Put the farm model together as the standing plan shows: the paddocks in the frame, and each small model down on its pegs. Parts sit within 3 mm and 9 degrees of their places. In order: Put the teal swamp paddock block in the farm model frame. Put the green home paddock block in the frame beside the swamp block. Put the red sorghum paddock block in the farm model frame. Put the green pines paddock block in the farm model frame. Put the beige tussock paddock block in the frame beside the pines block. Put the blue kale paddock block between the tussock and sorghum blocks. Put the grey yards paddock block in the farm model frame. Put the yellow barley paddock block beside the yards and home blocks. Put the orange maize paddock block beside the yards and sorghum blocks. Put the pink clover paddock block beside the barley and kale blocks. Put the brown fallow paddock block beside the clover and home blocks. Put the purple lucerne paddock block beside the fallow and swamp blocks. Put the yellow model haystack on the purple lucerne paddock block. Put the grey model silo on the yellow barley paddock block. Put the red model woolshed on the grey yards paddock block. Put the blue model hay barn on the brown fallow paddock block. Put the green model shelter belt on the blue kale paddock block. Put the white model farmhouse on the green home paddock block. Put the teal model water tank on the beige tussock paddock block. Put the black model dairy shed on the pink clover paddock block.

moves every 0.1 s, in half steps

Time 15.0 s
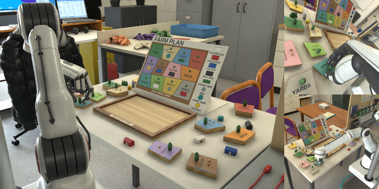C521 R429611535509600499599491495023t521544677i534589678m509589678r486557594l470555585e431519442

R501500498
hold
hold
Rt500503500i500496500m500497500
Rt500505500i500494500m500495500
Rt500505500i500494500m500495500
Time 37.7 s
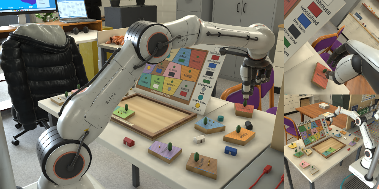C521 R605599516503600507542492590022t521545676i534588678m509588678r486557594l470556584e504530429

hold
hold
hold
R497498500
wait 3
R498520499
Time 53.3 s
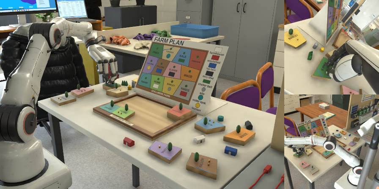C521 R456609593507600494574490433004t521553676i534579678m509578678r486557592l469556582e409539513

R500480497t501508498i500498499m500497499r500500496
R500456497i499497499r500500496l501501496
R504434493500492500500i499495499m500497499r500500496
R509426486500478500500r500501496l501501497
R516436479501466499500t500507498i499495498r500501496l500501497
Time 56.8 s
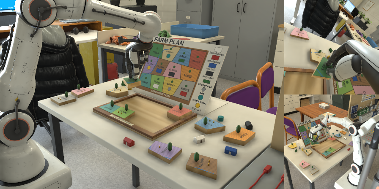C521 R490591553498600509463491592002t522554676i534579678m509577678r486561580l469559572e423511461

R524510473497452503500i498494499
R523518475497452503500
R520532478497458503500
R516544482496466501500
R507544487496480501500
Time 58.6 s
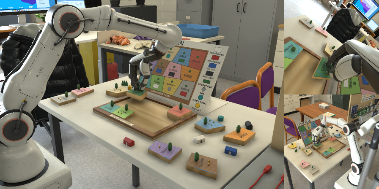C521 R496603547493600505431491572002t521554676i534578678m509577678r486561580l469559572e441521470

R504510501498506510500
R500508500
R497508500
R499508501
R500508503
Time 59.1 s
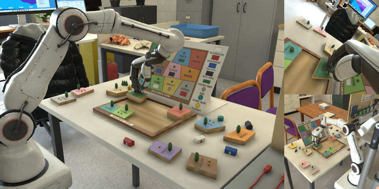C521 R496606548488599504433489574002t521554676i534578678m509577678r486561580l469559572e443523471

R499508501
R499506501
hold
R499498499
hold
Rt502509498i498494498
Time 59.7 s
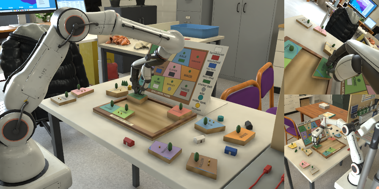C521 R496607548488599504433489574003t522554676i534579678m509577678r486561580l469559572e444523472

hold
Rt501507498i499495498m500498499
Rt500502499i500498499m500499500
Rt500499500i501500500m500501500
Rt500499500i500501500
Rt500498500i500502500m500502500
Rt500498500i499503500m500503500
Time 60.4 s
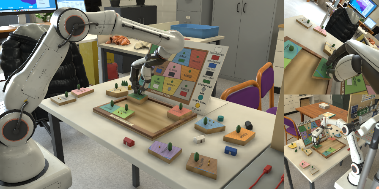C521 R496607548488599504433489574007t522551677i534581678m509579678r486561580l469559572e444523472

Rt500494500i500506500m500508500r500499502l500499502
Rt500493500i500507500m500510500r500500505
Rt500495500m500507500r500498505l501497507
R499500499r500495506l501499504
Rt500499500i499501500r500497506l502497505
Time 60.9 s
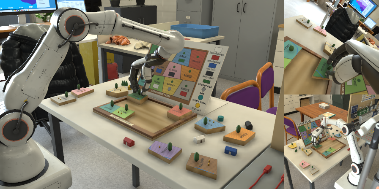C521 R496607548488599504433489574022t521545676i534588678m509589678r486557587l469557578e444523472

R499498499r500498505l501498504
R499494499l501498504
R499486499t500499500r500500503
R499478499l500501502
R499468499r500501502
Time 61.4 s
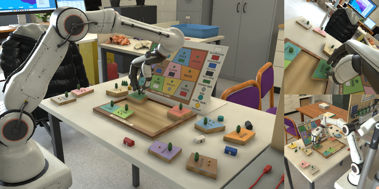C521 R496604548488599504433489574023t521544676i533588678m509589678r486556592l470555583e443523471

R496460501500502500500l500501502
R477460517500512500500r500501501
R456468535500524497500
R439482549501534496500
R427492557501540496500
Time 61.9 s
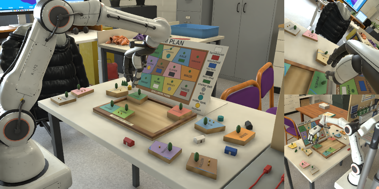C521 R486596557491599506449490586023t521544676i533588678m509589678r486557594l470555585e433517468

R424498560501542496500
R424498560501542493500
R432500556503540494500
R440502547503534494500
R459508532501524496500
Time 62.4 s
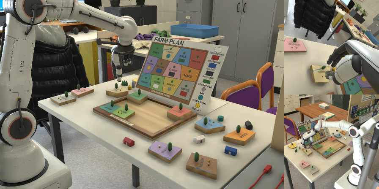C521 R469597572498600506482493598023t521544676i533589678m509589678r486557594l470555585e415509462

R474514520503514497500
R489510506
R497502500
hold
hold
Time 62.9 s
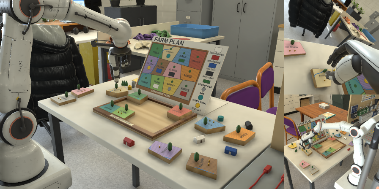C521 R467599574499600508486492599023t521544676i533589678m509589678r486557594l470555585e413509461

R499522499
R499542499
R500546500
R501534499503502500500
R500520497
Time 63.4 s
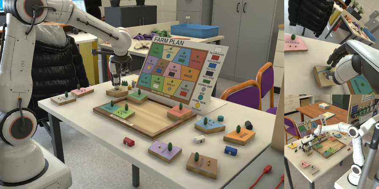C521 R467609574499600508486491599023t521544676i533589678m509589678r486557594l470555585e414510463

hold
hold
R499500499t500502500i500498500m500497500
Rt500504500i500496500m500495500
Ri500496500m500495500
Rt500504500i500496500m500495500
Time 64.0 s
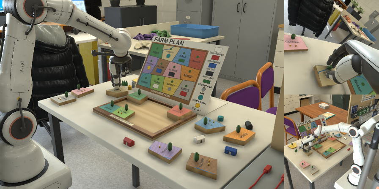C521 R467609574499600509486491599015t521547676i533585678m509584678r486557594l470555585e414509463

R499500499t500504500i500496500m500495500
Ri500496500m500495500
Rt500504500i500495500m500494500
Rt500504500i500495500m500494500
Rt500504500i500495500m500499500
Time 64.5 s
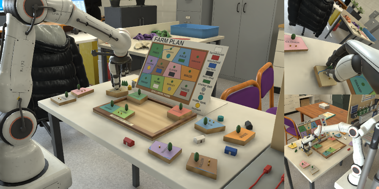C521 R466609574499600509486491599005t521551677i534579678m509577679r486557594l470555585e414509463

Rt500502499i500499499m499498498l500500499
Rt500506498i499498499m499497498r500500497l500501497
Rt501510497i499497498m499495497r500500496l501501496
R500496497t501508498r500500496l501501496
R499476499i499495499m500496499r500500496l501501496
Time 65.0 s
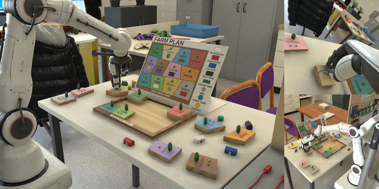C521 R466608574499600508486491599002t522553676i534579678m508575677r486557589l470557580e414509463

R501450499i499495498r500500496l501501497
R506422494500504500500t500506498m500498499r500501496l500501497
R511412486500512500500i499496498m500498499r500501496l500501497
R526430472500526500500t500508498r499501496l500501497
R541458459500540500500t500509497i499495498r499501496l500501497
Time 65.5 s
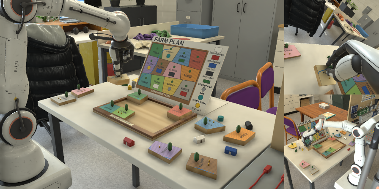C521 R471590570500600509501491600002t521553676i534579678m508575678r486558583l470558575e409507457

R549480452500546500500m500497499r499501497l500501497
R550492451500548500500i499494498r500502497
R551498452499548499500
R550500454499548499500r500502499l500500499
R550500454499548499500
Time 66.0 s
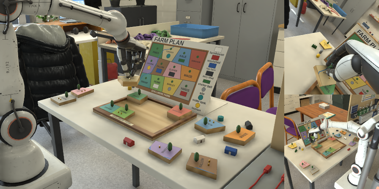C521 R485589558503600509545491589002t521553676i534578678m509575678r486560580l469559572e402506449

R550498451497548497500
R550498454497546497500
R550498454497548497500
R551502452497548497500
R550500454497548497500
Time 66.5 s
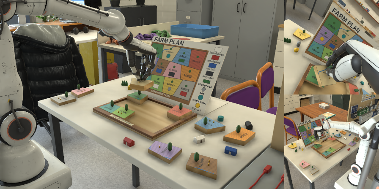C521 R499589545506600506580491560002t521553676i534578678m509575678r486561580l469559572e400506446

R550502454496548499500
R550506454496546499500
R544524459497540497500
R536540468497532497500
R520542483496520499500
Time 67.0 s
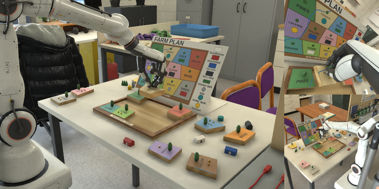C521 R511595535508600503596491527002t521553676i534578678m509575678r486561580l469559572e403506449

R507536493
R500520497
hold
hold
R499502501492506500500
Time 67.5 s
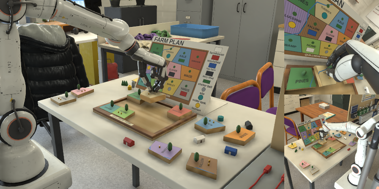C521 R511598534509600501596492525002t521553676i534578677m509575678r486561580l469559572e404506450

R500502503486510500500
R500504503490506498500
R499508499
R499510499
R499508499
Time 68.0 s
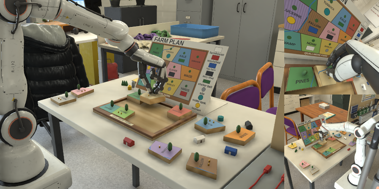C521 R512601535509599495597492522002t521553676i534578678m509575678r486561580l469559572e407507454

R499508499
R497510500
R499512501
R499510501
R500510500
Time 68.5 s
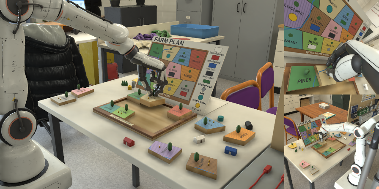C521 R511604535509599495597492522002t521553676i534578678m509575678r486561580l469559572e408507454

R500510500
R499510501t501509497i498494498
R500508503
hold
R500500500
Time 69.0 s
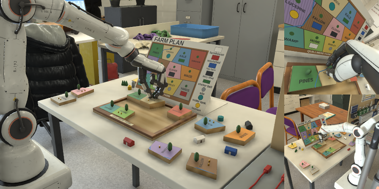C521 R511606536509599495597492522002t521553676i534578678m509575678r486561580l469559572e409507456

R499498499500502500500
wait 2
Rt501507498i499495498m500498499
Rt500502500i500498500m500499500
Rt500499500i500501500m500501500
Rt500499500i500502500m500502500
R500500497t500498500i500502500m500502500
Rt500498500i500502500m500503500
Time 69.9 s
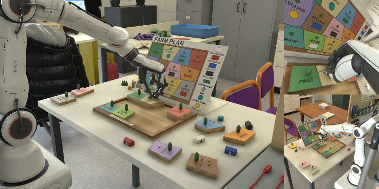C521 R511606536509599495597492521006t521551676i534581678m509577678r486561580l469559572e409507456

Rt500494500i500506500m500508500r500499502l500499502
Rt500490500i499508500m500511500r500498506
Rt500489500r500498505l501497507
Rt500491500i500503500r500498509l501499504
Rl501498507
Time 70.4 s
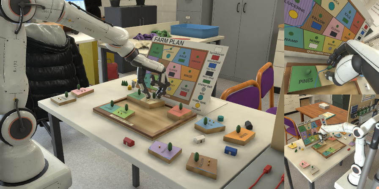C521 R511606536509599495597492521026t521541676i534589678m509588678r486558587l469557578e409507456

R499498499t500496501r500499507l501499506
R499494499t500498501r500500503
R499486499r500500502
R500478500t500504500
R500468500t500506500l500500501
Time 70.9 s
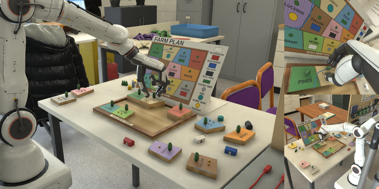C521 R511605536509599494597492522029t521538677i534589678m509588678r486557593l470556584e408507455

R501460496
R517460475501512501500t500503500
R534468452501526501500
R550482434503536500500
R559492423501542499500
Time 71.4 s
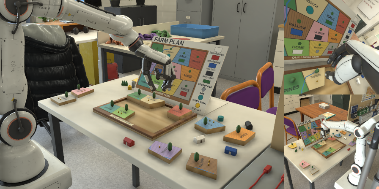C521 R518595527508600495600492505023t521544677i534589678m509588678r486557594l469556585e408507454

R562500420501544499500
R562500420501546499500
R563500419500546497500
R563500419499546499500
R563500419499546499500
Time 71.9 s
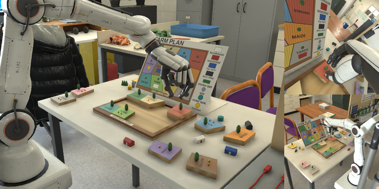C521 R535595505506600495593493463023t521544677i534589678m509588678r486557594l469556585e417509457

R562500417500546497500
R560500419500546497500
R560500421499544496500
R556506428499540496500
R547512437499534499500
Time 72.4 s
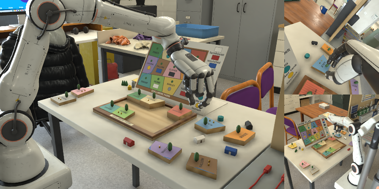C521 R552596484505600494570492429023t521544677i534589678m509588678r486557594l469556585e431514461

R532520455499524499500
R514522478497512497500
R504514493497504497500
hold
hold
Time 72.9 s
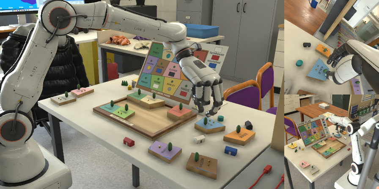C521 R557600478505600493560491421023t521544677i534589678m509588678r486557594l469556585e437517462

hold
R497520500
R497540500
R499546499
R499532499499500499500
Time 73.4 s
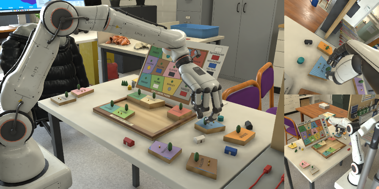C521 R557607478505600493561491421023t521544677i534589678m509588678r486557594l469556585e438518463

R499518499
hold
hold
Rt501502500i500498500m500497500
Rt500505500i500495500m500495500
Rm500495500
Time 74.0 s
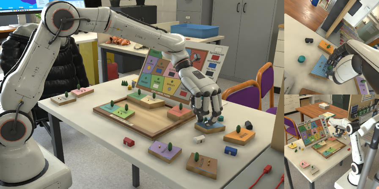C521 R557609478506600492561490421019t521546677i534587678m509586678r486557594l469556585e439518463

Rt500505500i500495500m500495500
Rt500504500i500495500m500495500
Rt500504500i500495500m500495500
Rt500505500i499495500m500495500
Rt501500500i499495500m500495500
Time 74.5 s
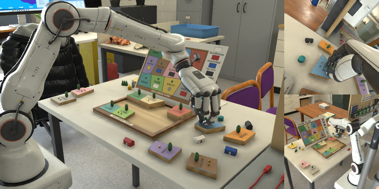C521 R557609478506600492561490421006t521552677i534579678m509578678r486557594l469556585e439518463

Rt500499500i500497500m500500499
Rt500505498i500499499m500498498l501500499
Rt501510497i499498498m500498498r500500496l501501497
Rt501511497m500496499l501501496
R497494500t500508498i499497499m500497499r500500496l501501496
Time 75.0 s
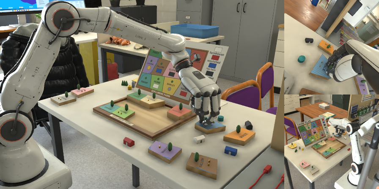C521 R557609478506600492561490421003t522553676i534579678m509577678r486557591l470556582e439518463

R497470500t500506499i499496499r500500496l501501497
R497440500500498500500r500500496l500501497
R493420504500488500500t500507498r500501496l500501497
R489418511500474500500t500508497i499495498m500497498r500501496l500501497
R484438515500462500500t501509497m500496498r499501496l500501497
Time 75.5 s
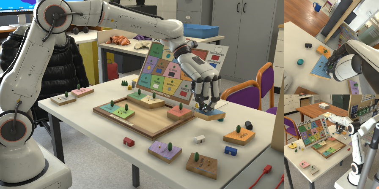C521 R555594479506599492568490427003t521554676i534579678m509577678r486558585l470558576e433515461

R481464518501452499500i499494498r499501496l500501497
R480482520503448500500l500501497
R479488521503448500500r500502498
R480492520501448499500
R480496520501448499500
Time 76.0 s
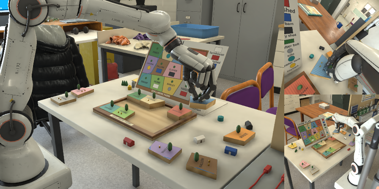C521 R551589485508600495594491467003t521554676i534578678m509577677r486560580l469559573e419509453

R480498520503448500500r499502499
R480498520504450499500
R481498518504452499500
R483498517503452500500
R483498517503454500500
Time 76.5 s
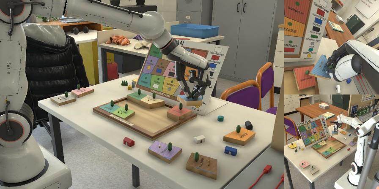C521 R546589491509600499599491510002t521554676i534578678m509577677r485561580l469560572e412507449

R486498517504456499500
R486500517503458500500
R484500515504456501500
R484500518504454501500
R484498518504452501500
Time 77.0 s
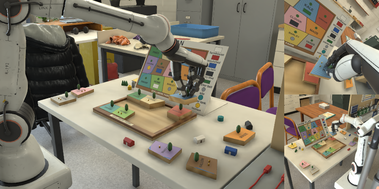C521 R541589496508600504584491554002t521554676i534578678m509577677r485561580l469560572e412507448

R483498520503450503500
R483498520503448500500
R484500521503448500500
R484500521503448503500
R483500522501448504500
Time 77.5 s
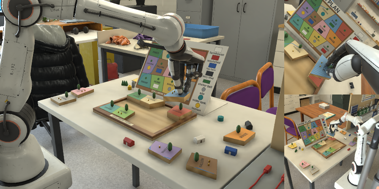C521 R537589502506600507548491587002t521554676i534578678m509577677r485561580l469560572e421509448

R483500520501448504500
R483500520503448503500
R483502520503448503500
R481502521500448503500
R483500522499450504500
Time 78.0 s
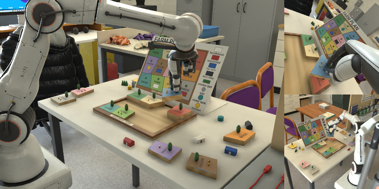C521 R532589508502600508500492600002t521554676i534578678m509577677r485561580l469560572e435514451

R483500522500450506500
R483502522501448504500
R483506522500448503500
R483510522499448504500
R483516522499448504500
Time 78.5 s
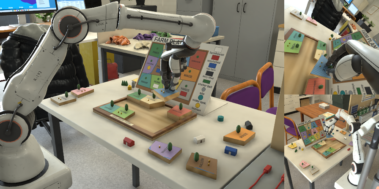C521 R527590514497600508453492588002t521554676i534578678m509577677r485561580l469560572e449523457

R483524520499454504500
R486532517499462504500
R490536510497478503500
R496534504499492501500
R497518500500498503500
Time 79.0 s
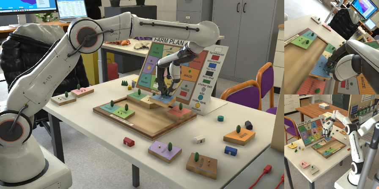C521 R525598518495600506430492571002t521554676i534578678m509577677r485561580l469560572e457531463

hold
hold
hold
R500504500496502501500
R500510500493504504500
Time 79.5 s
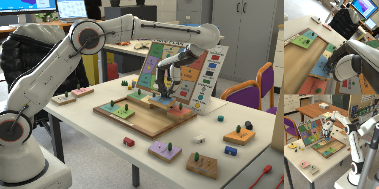C521 R525600518492600504431492572002t521554676i534578678m509577677r485561580l469560572e458532463

R500512500494504503500
R499510499
R497510500
R499510501500500500500
R500510500t500509497m500497499
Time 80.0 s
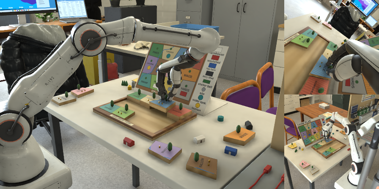C521 R525603518491600502432493573002t521554676i534578678m509577677r485561580l469560572e459533464

R500510500
R500510500
R500512500
R500510500
R501508501
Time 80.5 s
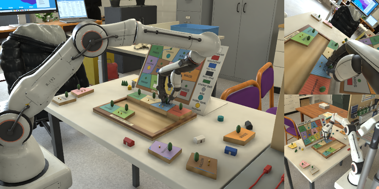C521 R525607518491600502432493573002t521554676i534578678m509577678r485561580l469560572e460534464

R500506500
hold
hold
hold
Rt500504499i499497499m500498499
Rt500499500i500499500m500499500
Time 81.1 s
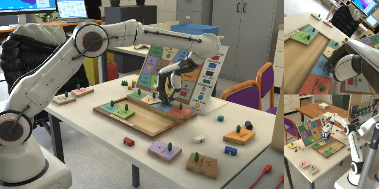C521 R525608518492600502432493573003t521554676i534578678m509577678r485561580l469560572e460534464

Ri500501500m500501500
Rt500499500i500502500m500502500
Rt500499500i500503500m500503500
Rt500497500i500503500m500504500
Rt500492500i500508500m500511500r500497504l501497503
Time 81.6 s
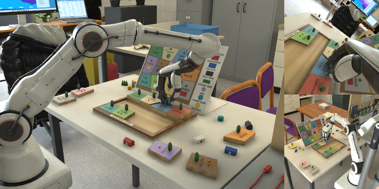C521 R525608518492600502432493573011t521550676i534582678m509581678r485561580l469559573e460534464

Rt500494500m500509500r500498504l500498504
Rm500505500r500497509l501497508
Ri499501500r500499507l500500505
Rr500500505l501500503
R497496500r500500503l501500502
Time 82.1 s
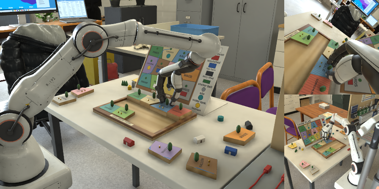C521 R525608518491600502432493573022t521545676i533588678m509589678r486558590l469557580e460534464

R497490500r500500503l501500502
R499482499r500500503l500500502
R499472499r500500502l500500502
R499462499r500499502
R484456504l501499501
